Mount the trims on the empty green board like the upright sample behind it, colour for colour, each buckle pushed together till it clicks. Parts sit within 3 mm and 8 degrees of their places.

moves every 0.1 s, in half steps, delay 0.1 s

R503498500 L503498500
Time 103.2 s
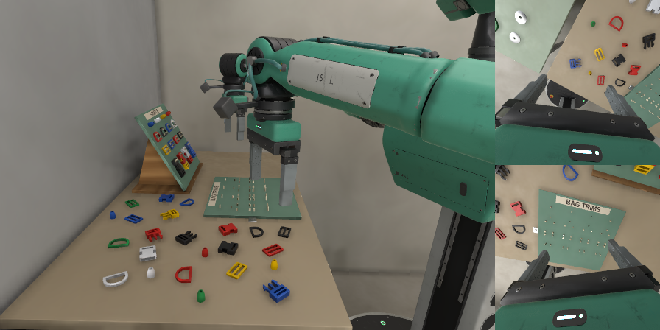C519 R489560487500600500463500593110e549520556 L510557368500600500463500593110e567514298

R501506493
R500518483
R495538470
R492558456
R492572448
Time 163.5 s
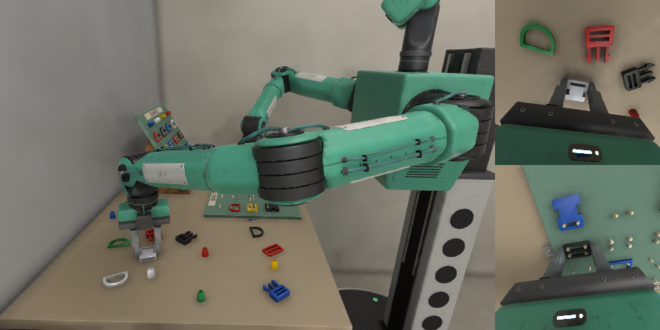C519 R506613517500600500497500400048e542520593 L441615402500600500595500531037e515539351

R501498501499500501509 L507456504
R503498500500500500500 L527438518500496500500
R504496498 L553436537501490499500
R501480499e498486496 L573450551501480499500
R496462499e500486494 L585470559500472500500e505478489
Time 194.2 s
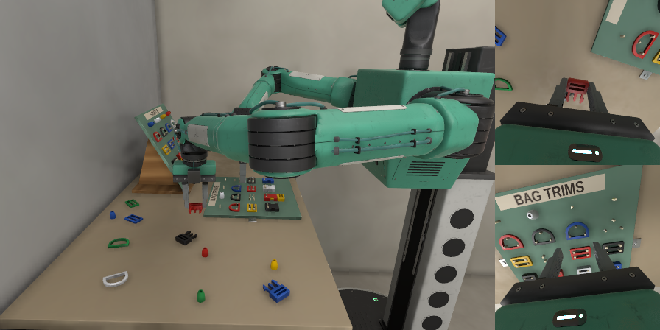C519 R495601497500600500501500600057e529520580 L468600435499600500600501505037e513530356

R392484489e468498453 L603500548500560497500e495500509
R392490491e466506448 L602500553500560497500e489502520
R399492493 L598500560500560500500e488502530
R411494492500502503500 L595500566500560500500e484502543
R435496493 L591500570499560499500e482502554
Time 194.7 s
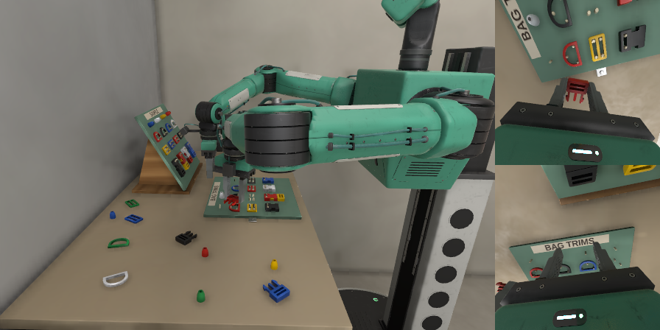C519 R466598495501600500502500600057e521518568 L494600450499600500587501451037e511529359

R459496497 L587498571499560499500e480502567
R482498499 L583498576500558500500e481506573
R494498500 L578498580501558499500e482506580
L577500584501558499500e487504592
L577502584500558500500
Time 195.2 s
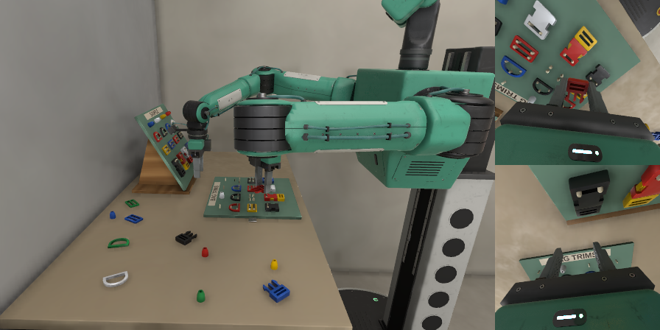C519 R458598494500600500502500600057e518520562 L516600470500600500548500412037e507529378

L574504584500558500500
L571508582500556500500
L567516575501544499500
L558524564501530499500
L539528543500514500500
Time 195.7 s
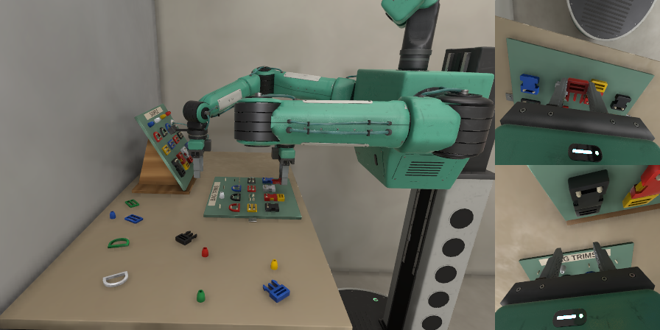C519 R458598495500600500502500600057e518520562 L535603492500600500502500400037e506532404

L522526521501504501500
L509516505
hold
L501498499500500500500
hold
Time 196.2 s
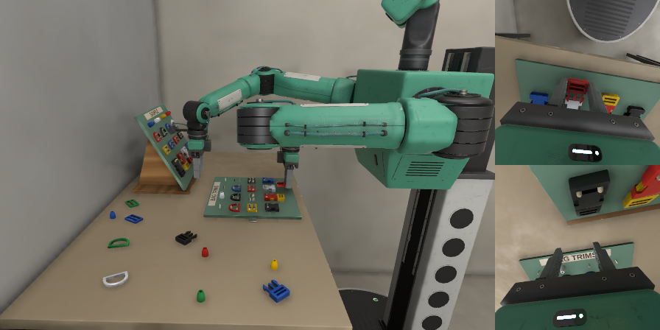C519 R458598494500600500502500600057e518520562 L539608496500600500498500400037e507536412

hold
hold
R503498497 L501498496
R503498494
hold
hold
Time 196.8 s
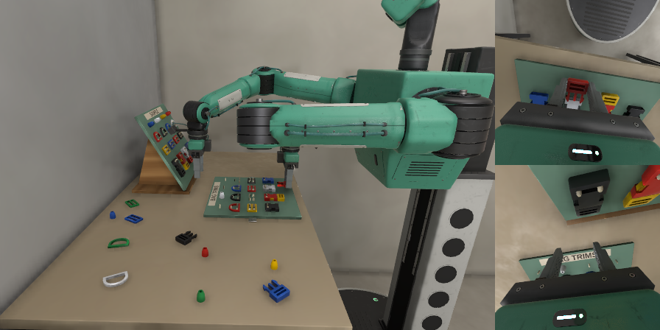C519 R458598494500600500502500600057e518520562 L539608496500600500498500400037e507536412

hold
L500508497
L500518497
L500522497
L501516499
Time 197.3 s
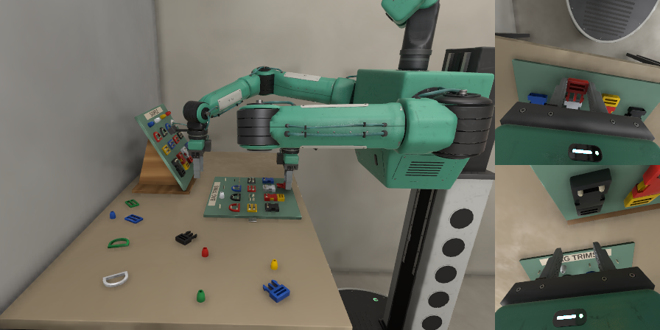C519 R458598494500600500502500600057e518520562 L538610496500600500498500400037e507537412

L496508499
L490502499e498492496
L479500499e498496493
L470500499e498500490
R501498499 L469500498e498500490
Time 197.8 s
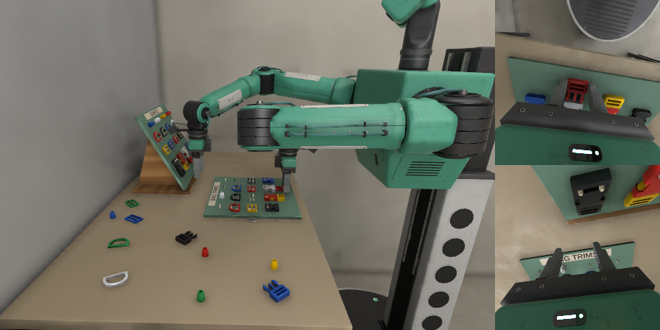C519 R458598494500600500502500600057e518520562 L536612496500600500498500400037e507537411

L469500498
L470500499
L472500498
L472500498
L474500498
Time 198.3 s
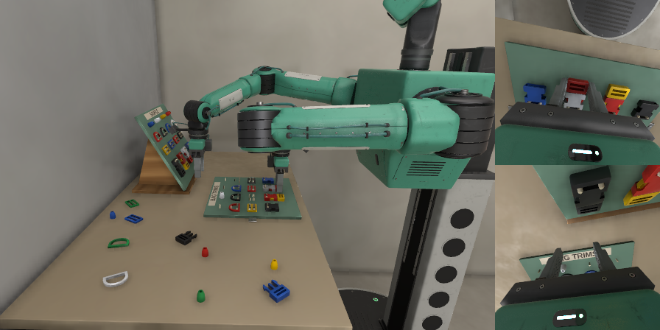C519 R459597494500600500502500600057e518520562 L531612496502600500498500400037e507538410

L489500497
L504500498
L507500498
hold
hold
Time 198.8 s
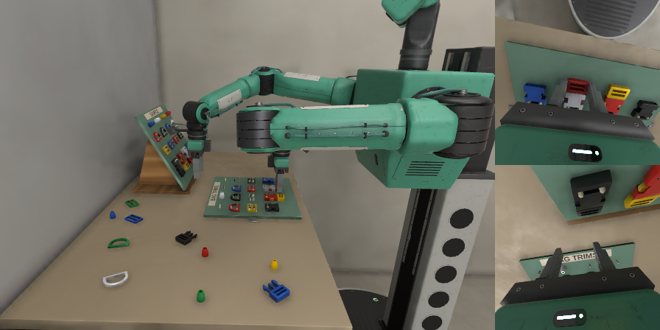C519 R458598494500600500502500600057e518520562 L531612496501600500498500400037e507537410

hold
R503498500500500500483 L506500497500500500510
R501498499 L503500497500500500508
hold
hold
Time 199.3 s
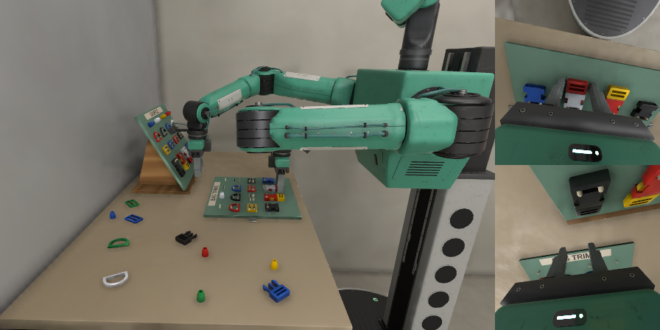C519 R458598494500600500502500600040e518520562 L531612496500600500499500400045e507537410

L504494498
L504478496
L501460487
L496450455500492500500
L495450421500482500514
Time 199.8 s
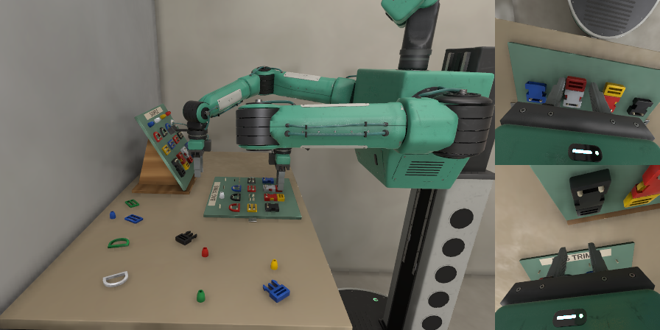C519 R458598494500600500502500600040e518520562 L531607494500600500499500400045e506533405

L492464398500464500500e493474397
R503498494 L490478391500450500500e499484388
R507498481 L490490388500442500500e507490382
R510500460 L490496388500438500500
R514500430 L489498387500438500500
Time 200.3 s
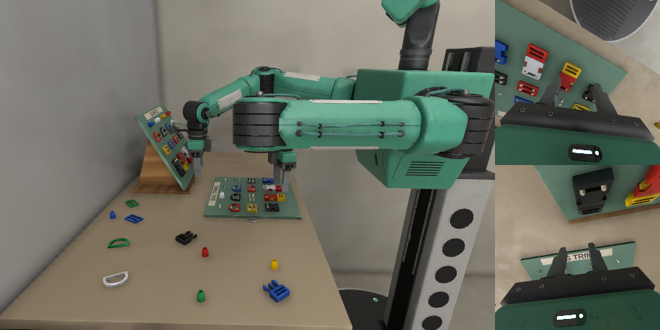C519 R459598493500600500502500600040e518520561 L529600470500600500533501406059e506529382

R518500409 L489500387499438499500
R520500398 L490500388499438499500
R521500396 L490500388500438500500
R521500396 L490498388500438500500e559496383
R520500398 L490498388500438500500e568492388
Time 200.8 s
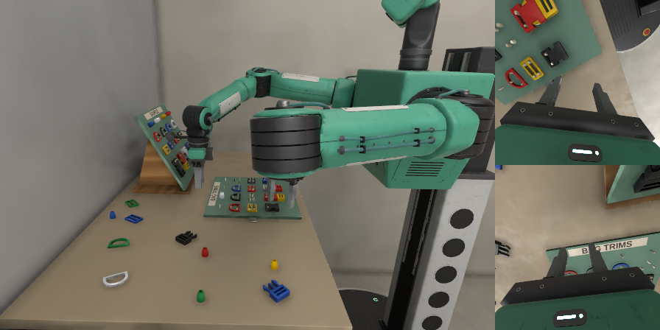C519 R463598469500600500502500600040e512521545 L525600440500600501580500440059e515530350

R520502398 L489498390497438500500
R520502398 L489498390499438499500
R522502399 L490498391500438500500
R522500399e496506405 L492498390500438500500
R522500399 L490500391497438500500
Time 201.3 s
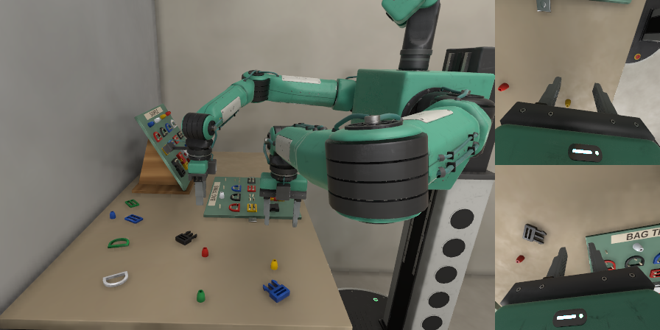C519 R468599439500600500502500600040e508523518 L522600407500600501600500500059e543529315

R519502399 L490500391497438500500
R520508400 L489504393500440500500
R520514403 L487508394500442500500
R519522413 L489518401499454501500
R514528428 L494526417499470501500
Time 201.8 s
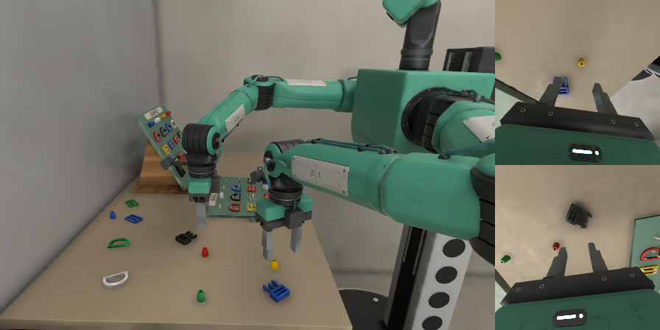C519 R473602411500600500502500600040e511528492 L519602378500600501585500553059e570531300

R510530454 L496528446500484500500
R505526480 L498526473
R501514496 L500516494
L501504501e493494502
hold
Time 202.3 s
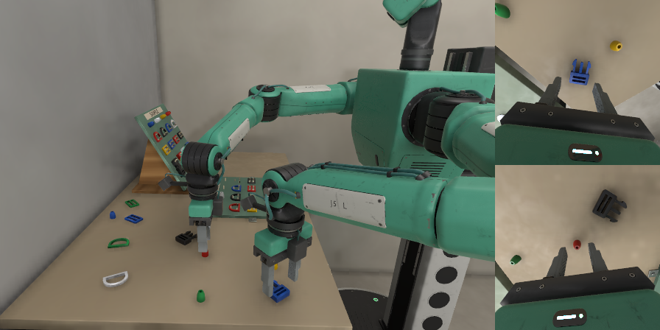C519 R474608402500600500502500600040e514533485 L518608367500600501579499561059e576532298

R503498503 L501496501499500501500
R503498503
hold
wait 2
R502496504 L502498504
L500498506
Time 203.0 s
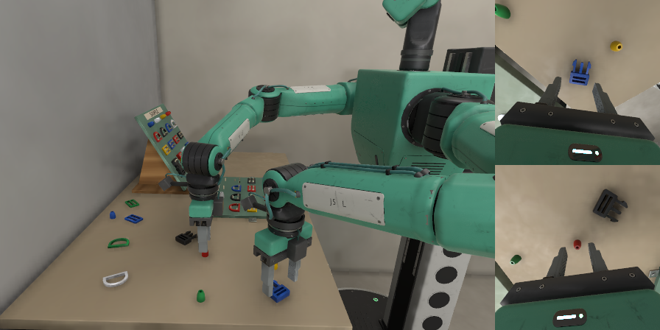C519 R474608402500600500502500600040e514533485 L518608367500600500579500561059e575531298

R502498504
hold
R503498503
hold
R503504503
R503516500
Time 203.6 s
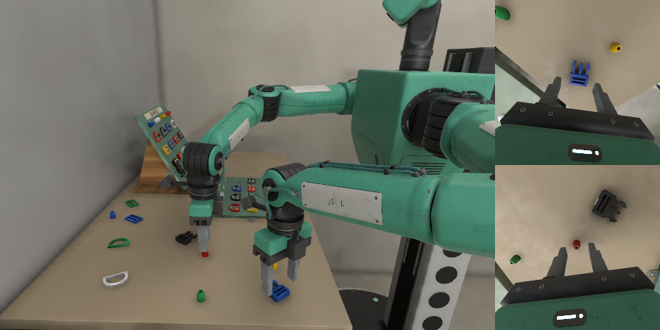C519 R474608403500600500502500600040e513533485 L518608368500600500579500561059e575531298

R504526498
R503526500
R501520501
R501510501
R503504503
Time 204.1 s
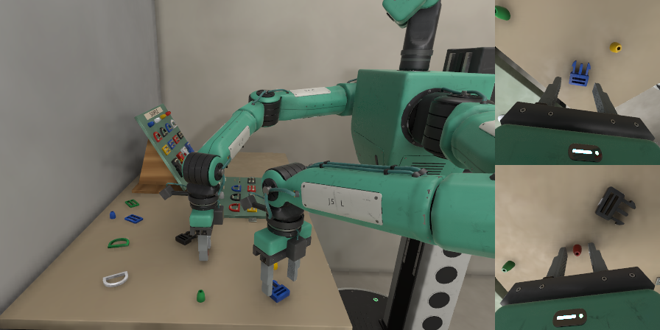C519 R475615402500600500502500600040e514536484 L518608368500600500579500561059e575531298

hold
hold
R501498501500500500460
hold
hold
